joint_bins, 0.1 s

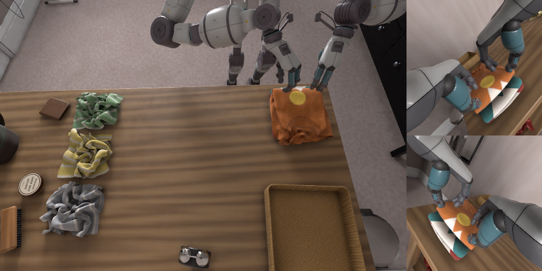R joints 62 35 -54 131 17 -79 46, 611 7 900, 22 10 -97, 89 38 24, 28, tips 21 34 154, 30 82 154, 6 82 155. L joints 63 57 -53 134 26 -63 50, 614 128 898, 22 -9 -97, -90 36 -24, 28, tips 22 -34 153, 30 -82 155, 6 -83 155. Torso joints 445. Base. Camera 1154 -291 1641, -41 -4 -91, 3 100 -6

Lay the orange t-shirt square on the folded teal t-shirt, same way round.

126 130 125 127 123 133 130 60 128 128 128 128 128 128 128 128 128 125 127 127 127 122 131 129 61 128 128 128 128 128 128 128 128 128 128 128 128 128
